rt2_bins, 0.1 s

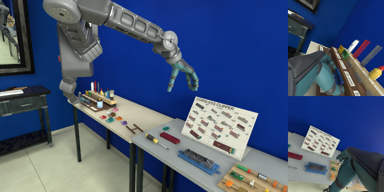R 392 -509 1341, 0 0 -100, 100 0 0, 96, tips 15 -12 123, 21 106 124, 4 106 125, -13 107 122. L 109 746 909, 85 31 -42, 35 -94 0, 38, tips 15 -10 124, 15 -83 126, 6 -44 74, -10 -40 65. Base. Camera -63 -1132 1534, 39 87 -30, 92 -40 3

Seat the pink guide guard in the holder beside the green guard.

0 128 128 128 128 128 128 0 128 128 128 128 128 128 128 128 128 128 128 128 124 125 133 128 128 128 155 128 128 128 128 128 128 128 128 128 128 128 128 128 128 128
